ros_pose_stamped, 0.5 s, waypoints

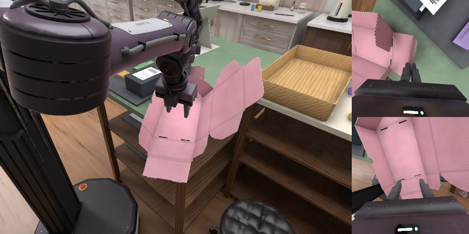R 462 -66 136, 9 30 -95, 90 -43 -6, 49. L 530 255 114, -4 -21 -98, 16 96 -21, 5. Base. Camera 418 -624 544, 5 79 -61, 100 -6 1
right_pose: {position: {x: 0.4621, y: -0.0659, z: 0.1362}, orientation: {x: -0.838, y: -0.523, z: -0.118, w: 0.107}}
right_gripper: {position: 0.0489}
left_pose: {position: {x: 0.5300, y: 0.2555, z: 0.1138}, orientation: {x: -0.081, y: -0.991, z: 0.105, w: 0.012}}
left_gripper: {position: 0.0045}
base: {forward: 0.0000, left: 0.0000, turn_left: 0.000}

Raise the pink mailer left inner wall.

right_pose: {position: {x: 0.4618, y: -0.0626, z: 0.1364}, orientation: {x: -0.838, y: -0.522, z: -0.117, w: 0.106}}
right_gripper: {position: 0.0551}
left_pose: {position: {x: 0.5231, y: 0.2759, z: 0.1140}, orientation: {x: -0.030, y: -0.996, z: 0.087, w: 0.003}}
left_gripper: {position: 0.0303}
base: {forward: 0.0001, left: 0.0002, turn_left: 0.003}
